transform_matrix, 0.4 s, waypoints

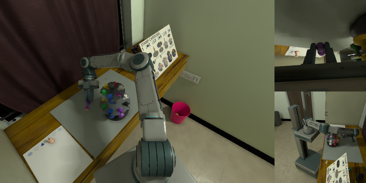R 550 115 73, -56 37 -75, -56 -83 1, 20. Base. Camera -9 110 696, 56 -34 -75, -52 -85 0
matrix: 0.612 -0.563 -0.555 0.550 -0.427 -0.826 0.368 0.115 -0.666 0.012 -0.746 0.073; gripper: 0.020
base: 0.000 0.000 0.000

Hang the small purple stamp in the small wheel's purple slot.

matrix: 0.209 -0.970 -0.126 0.535 -0.865 -0.243 0.439 0.114 -0.457 0.018 -0.889 0.143; gripper: 0.016
base: 0.000 0.000 -0.001
